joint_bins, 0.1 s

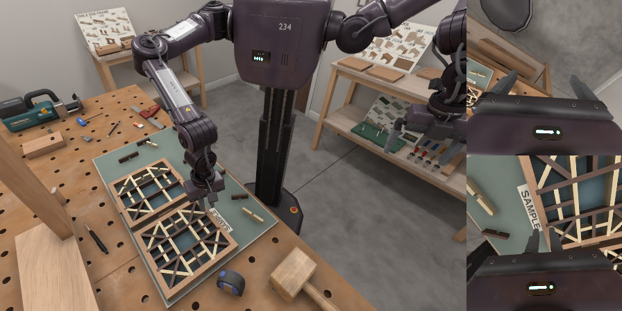R joints 87 15 -111 75 -68 2 -79, 524 -69 65, 1 -1 -100, 76 -65 1, 20. L joints 14 129 -19 125 -65 29 120, 329 434 290, 0 0 -100, 0 100 0, 110. Torso joints 877. Base. Camera 906 192 702, -67 -29 -68, -38 92 -2

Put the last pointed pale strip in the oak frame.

131 116 125 127 128 133 127 46 129 129 129 128 127 130 128 255 125 128 128 128
